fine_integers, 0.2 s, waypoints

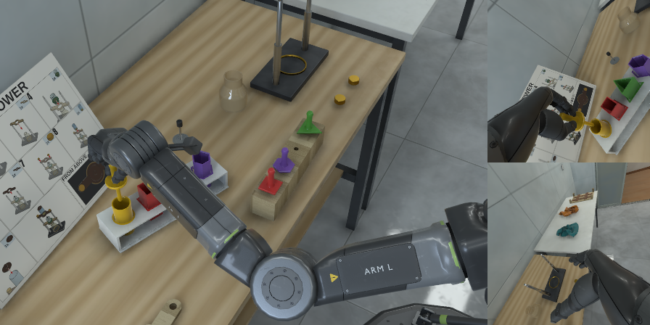R 382 -303 1201, 76 16 -62, 3 -98 -22, 96, tips 15 -12 123, 21 106 124, 4 106 125, -13 107 122, -28 104 102. L 703 280 939, 28 10 -96, -76 63 -16, 4, tips 15 -36 124, 23 -56 125, 7 -54 125, -10 -43 56, -22 -42 51. Base. Camera 100 854 1800, 34 -60 -72, -87 -50 1
38222,-30251,120133,-26562,1004,-12404,9600,1493,-1205,12306,2112,10565,12424,394,10633,12532,-1255,10669,12162,-2816,10436,10223,70336,28023,93946,-12421,25602,-450,425,1498,-3580,12429,2337,-5577,12529,657,-5432,12502,-1014,-4335,5564,-2178,-4156,5092,0,0,0

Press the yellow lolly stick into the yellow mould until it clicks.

38198,-30271,120137,-26551,1003,-12430,9600,1492,-1200,12307,2112,10562,12425,393,10631,12533,-1256,10666,12164,-2816,10434,10224,70170,27932,93031,-12426,25628,-414,0,1601,-5136,11887,2194,-4795,12174,570,-4746,12134,-1041,-4278,5579,-2122,-4111,5182,-18,17,1
